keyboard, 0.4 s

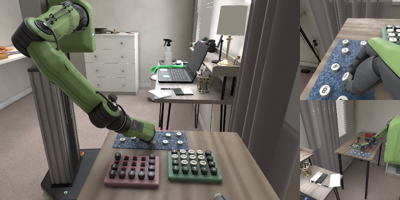R -15 415 671, 7 81 58, 99 0 -13, 7, tips 15 31 124, 15 62 125, 6 44 65, -10 42 57. Base. Camera 434, 0 37 93, 100 -1 0

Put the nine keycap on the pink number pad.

> z7 thumb 0 -8 0 index 0 8 0
